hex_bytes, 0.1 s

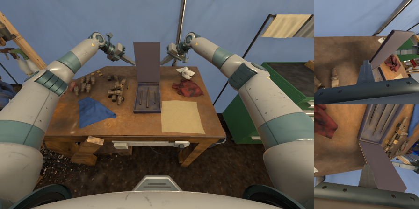R 36 417 740, -62 71 35, -79 -55 -27, 0. L -173 418 738, 61 70 36, 79 -56 -25, 0. Base. Head 0 50. Camera 640, 0 77 64, 100 0 0

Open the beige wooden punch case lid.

7FA7F980A8127E67EDFFF80E7F9809812818813FFF800800800800800
